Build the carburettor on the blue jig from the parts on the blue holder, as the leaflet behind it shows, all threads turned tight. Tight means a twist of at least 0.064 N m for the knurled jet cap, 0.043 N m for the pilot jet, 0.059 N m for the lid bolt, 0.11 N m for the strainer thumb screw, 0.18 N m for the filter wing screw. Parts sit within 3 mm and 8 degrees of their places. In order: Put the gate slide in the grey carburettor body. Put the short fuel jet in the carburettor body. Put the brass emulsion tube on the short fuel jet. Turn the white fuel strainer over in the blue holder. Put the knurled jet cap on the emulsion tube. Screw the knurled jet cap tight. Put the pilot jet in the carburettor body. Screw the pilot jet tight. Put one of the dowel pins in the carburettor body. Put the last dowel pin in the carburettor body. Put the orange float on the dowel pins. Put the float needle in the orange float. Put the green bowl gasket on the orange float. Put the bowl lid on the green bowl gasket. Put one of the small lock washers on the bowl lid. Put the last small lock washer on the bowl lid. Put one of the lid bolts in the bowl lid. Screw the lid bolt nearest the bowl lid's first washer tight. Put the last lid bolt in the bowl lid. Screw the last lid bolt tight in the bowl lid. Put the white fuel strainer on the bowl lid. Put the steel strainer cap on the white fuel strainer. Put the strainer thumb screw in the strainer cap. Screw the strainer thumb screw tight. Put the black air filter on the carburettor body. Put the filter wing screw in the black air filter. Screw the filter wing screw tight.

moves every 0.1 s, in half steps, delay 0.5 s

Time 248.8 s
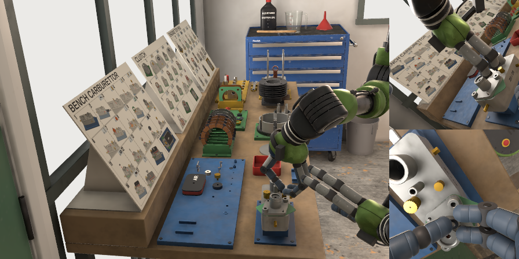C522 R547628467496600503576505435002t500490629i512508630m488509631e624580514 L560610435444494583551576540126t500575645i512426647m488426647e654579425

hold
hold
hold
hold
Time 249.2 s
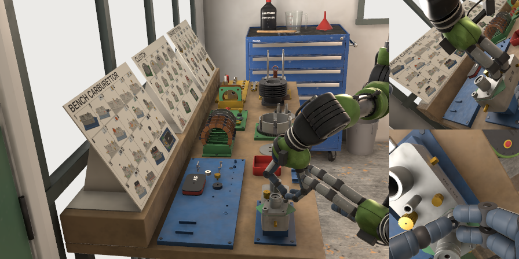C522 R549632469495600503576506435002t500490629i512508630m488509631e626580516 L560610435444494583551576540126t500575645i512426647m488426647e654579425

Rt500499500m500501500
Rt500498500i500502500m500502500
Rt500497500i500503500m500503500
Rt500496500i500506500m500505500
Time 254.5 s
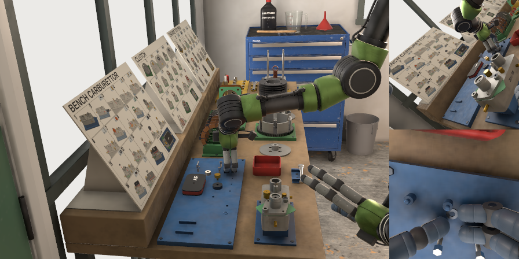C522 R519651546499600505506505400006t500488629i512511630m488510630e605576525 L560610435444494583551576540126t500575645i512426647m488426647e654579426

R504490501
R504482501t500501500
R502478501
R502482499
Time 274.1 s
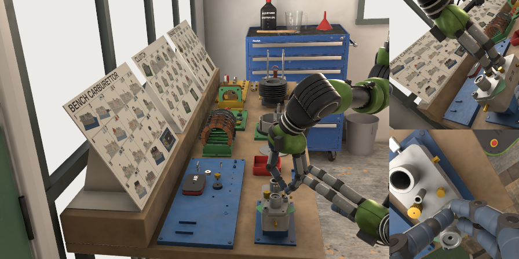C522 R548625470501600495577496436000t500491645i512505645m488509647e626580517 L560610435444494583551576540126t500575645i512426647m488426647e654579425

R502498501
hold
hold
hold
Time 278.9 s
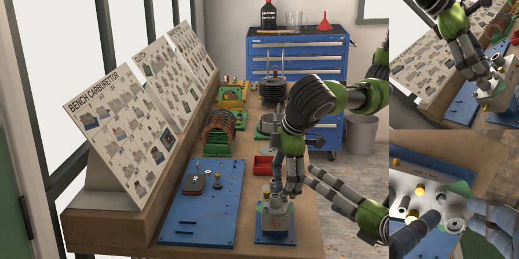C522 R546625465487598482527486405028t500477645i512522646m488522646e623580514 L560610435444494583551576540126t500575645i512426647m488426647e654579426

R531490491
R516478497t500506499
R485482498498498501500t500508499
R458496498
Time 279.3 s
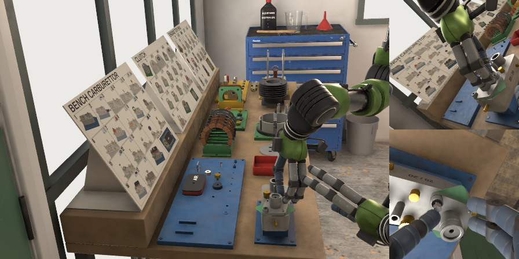C522 R547627464486598482528487405029t500476646i512522646m488522646e624580515 L560610435444494583551576540126t500575645i512426647m488426647e654579426

R460510497t500502499
R482516501t500499500
R509516510
R527508513
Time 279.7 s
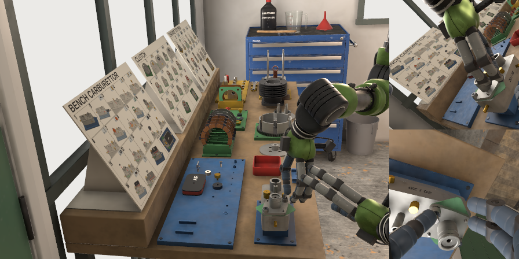C522 R551626464487598482527487405031t500474646i512522646m488522646e626580516 L560610435444494583551576540126t500575645i512426647m488426647e654579426

R534502503t500499500
R537502491t500498500
R531492491
R518484497t500503500
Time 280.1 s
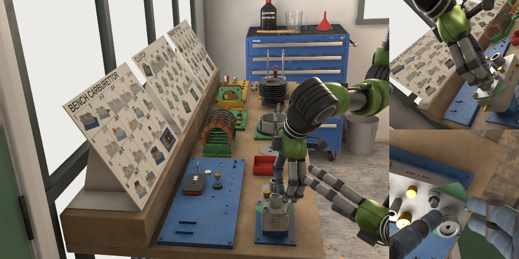C522 R546626463487598482528486405026t500479645i512522646m488522646e622580514 L560610435444494582551576540126t500575645i512426647m488426647e654579425

R485486500t500505500
R458496500t500504500
R460508497
R482516501
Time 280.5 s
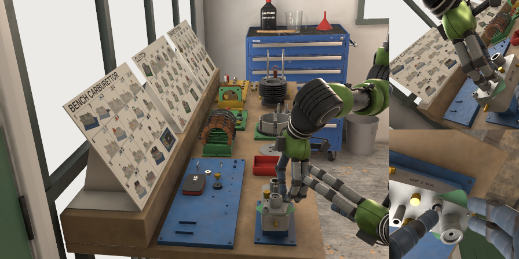C522 R549627464486597482528487405031t500474645i512522646m488522646e625580516 L560610435444494583551576540126t500575645i512426647m488426647e654579426

R509518508t500499500
R526508511t500499500
R534502503
R537500491
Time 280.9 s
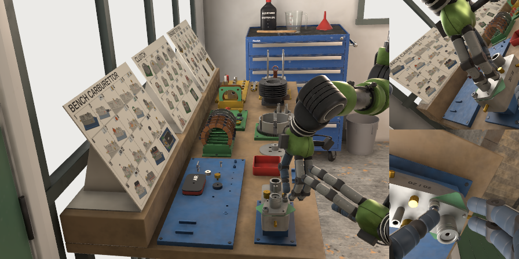C522 R549625464487597482528486405028t500477645i512522646m488522646e624580515 L560610435444494582551576540126t500575645i512426647m488426647e654579425

R533492492t500501500
R518482497t500505499
R485486498t500507499
R458496498
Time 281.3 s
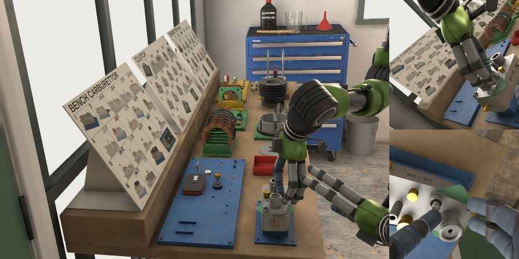C522 R547627464487597482528486405027t500478645i512522646m488522646e624580514 L560610435444494583551576540126t500575645i512426647m488426647e654579425

R460510499t500502500
R482516501
R509516510t500498500
R526508511
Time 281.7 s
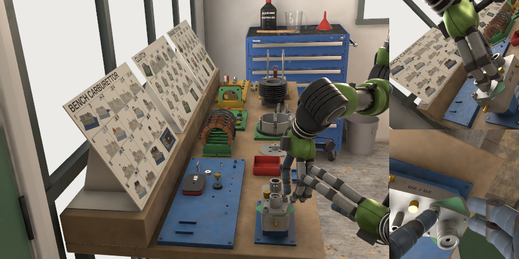C522 R551626464487597482528486405031t500474646i512522646m488522646e626580516 L560610435444494583551576540126t500575645i512426647m488426647e654579426

R534502503t500499500
R537500491
R531492493
R518482499t500504500
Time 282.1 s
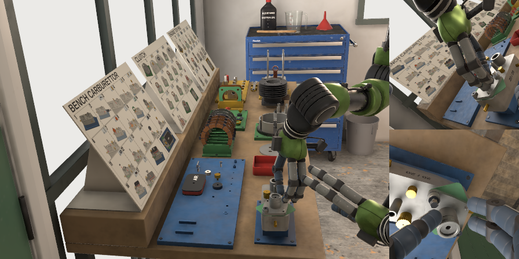C522 R546627463487598482528486405027t500478645i512522646m488522646e623580514 L560610435444494582551576540126t500575645i512426647m488426647e654579425

R485486498t500506500
R458496498
R460510497
R482518501t500499500
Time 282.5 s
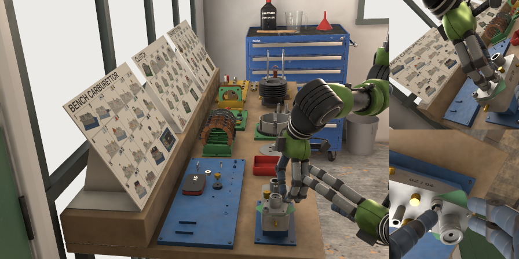C522 R549627464486597482528487405032t500473646i512522646m488522646e625580516 L560610435444494583551576540126t500575645i512426647m488426647e654579426

R509518510
R527508513
R534502503
R537500491
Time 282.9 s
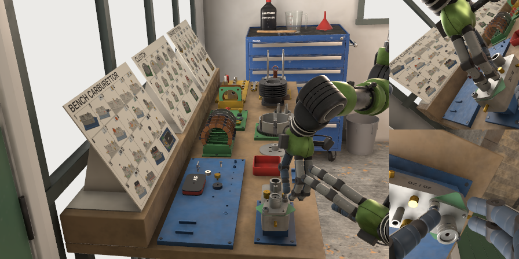C522 R549625464487597482528486405027t500478646i512522646m488522646e624580515 L560610435444494582551576540126t500575645i512426647m488426647e654579425

R531490491
R516478497t500506498
R485482498t500508498
R458494498t500506498
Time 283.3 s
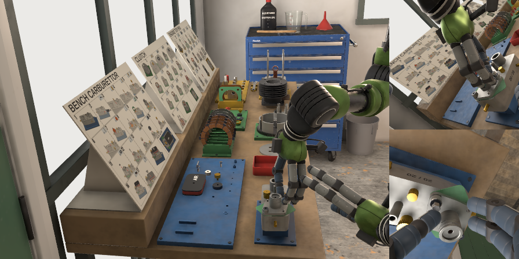C522 R547627464487597482528486405028t500477646i512522646m488522646e624580515 L560610435444494583551576540126t500575645i512426647m488426647e654579425

R460510497t500502500
R482516501t500499500
R509516510t500498501
R526506511
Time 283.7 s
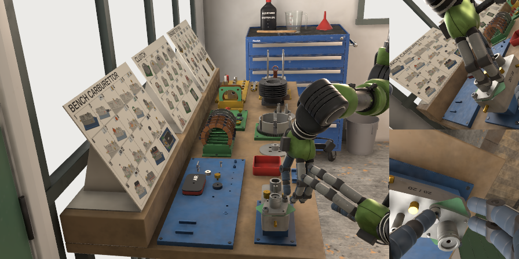C522 R551626464487597482528486405031t500474646i512522646m488522646e626580516 L560610435444494583551576540126t500575645i512426647m488426647e654579426

R534502501
R537500491
R531492491
R518482497
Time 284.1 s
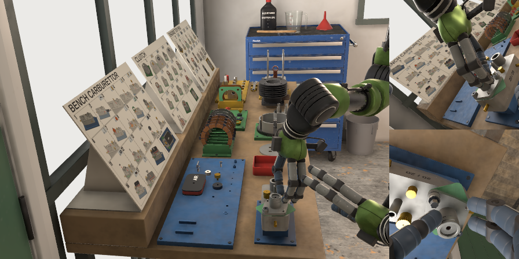C522 R546627463487598482528486405027t500478645i512522646m488522646e623580514 L560610435444494582551576540126t500575645i512426647m488426647e654579425

R485484498t500507499
R458496498t500505499
R460510497
R482516501t500501500
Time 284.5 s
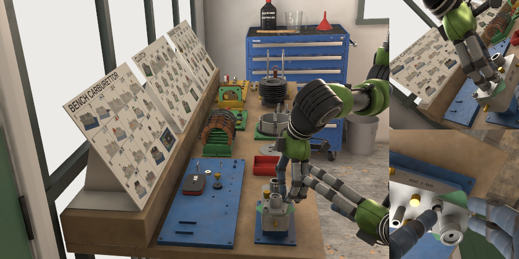C522 R549627464486597482528487405033t500472646i512522646m488522646e625580516 L560610435444494583551576540126t500575645i512426647m488426647e654579426

R509516510t500498500
R527508513
R534502503t500498500
R537500491t500498501
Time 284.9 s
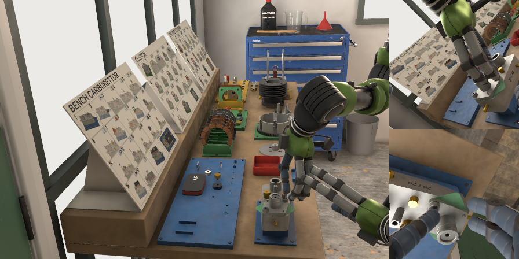C522 R549625464487597482528486405027t500477645i512522646m488522646e624580515 L560610435444494582551576540126t500575645i512426647m488426647e654579425

R531492493
R518486499t500502501
R486490502
R458498500t500504500
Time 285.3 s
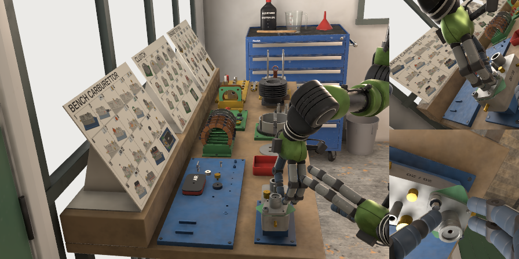C522 R547627464487597482528486405027t500478645i512522646m488522646e624580515 L560610435444494583551576540126t500575645i512426647m488426647e654579425

R460508497
R481516499t500503499
R510514507t500501499
R526506511t500499499
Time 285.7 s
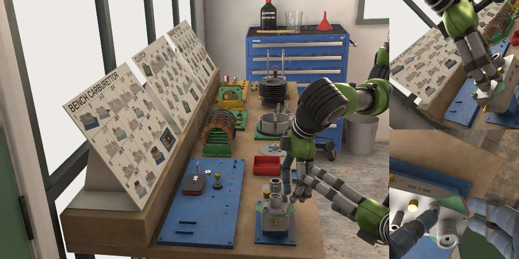C522 R551626464486597482528487405031t500474646i512522646m488522646e626580516 L560610435444494583551576540126t500575645i512426647m488426647e654579426

R534502503t500499500
R537500491t500499500
R531492493
R518484499
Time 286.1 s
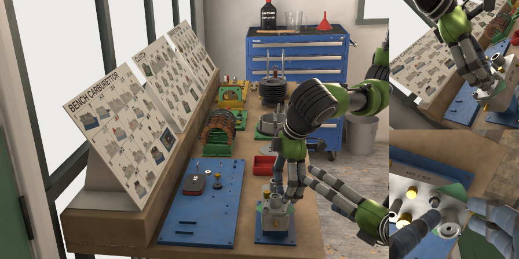C522 R546627463487598482528486405027t500478646i512522646m488522646e623580514 L560610435444494582551576540126t500575645i512426647m488426647e654579425

R485488500t500505500
R458496498t500505500
R455502496t500502500
hold
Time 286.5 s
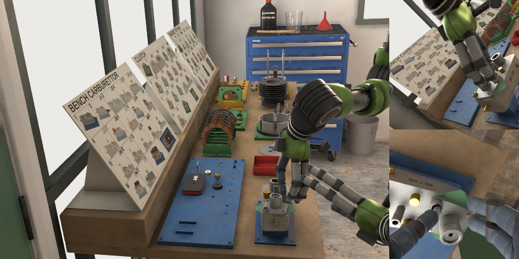C522 R549627464486597482528487405031t500473646i512522646m488522646e625580515 L560610435444494583551576540126t500575645i512426647m488426647e654579426

hold
Rt500499500
hold
hold
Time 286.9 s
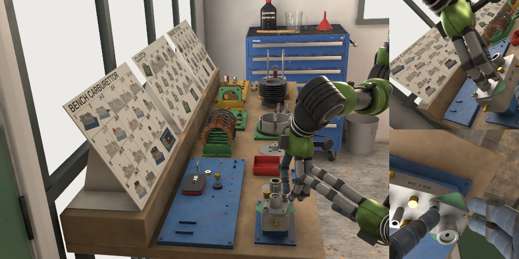C522 R549626464487597482528486405027t500477645i512522646m488522646e624580515 L560610435444494582551576540126t500575645i512426647m488426647e654579425

R507508502
R512514505
R522514510
R531508512
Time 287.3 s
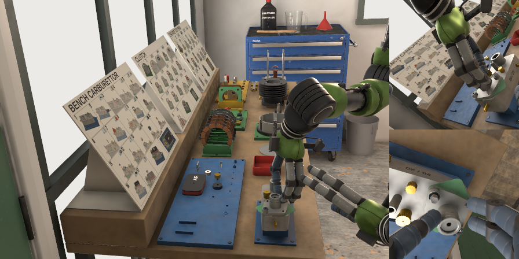C522 R545626463487597482528486405027t500478646i512522646m488522646e622580513 L560610435444494583551576540126t500575645i512426647m488426647e654579425

R534502503
R537500491
R531490491
R516480497t500506499
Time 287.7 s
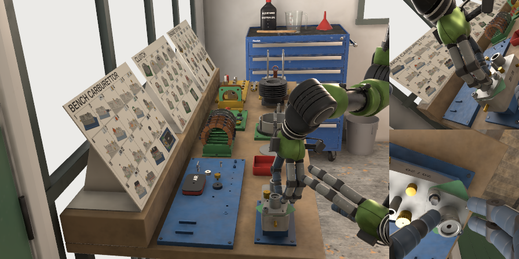C522 R546627463487597482528486405028t500477646i512522646m488522646e622580513 L560610435444494582551576540126t500575645i512426647m488426647e654579425

R485482498t500508498
R458496498
R460510497
R482516501t500499500
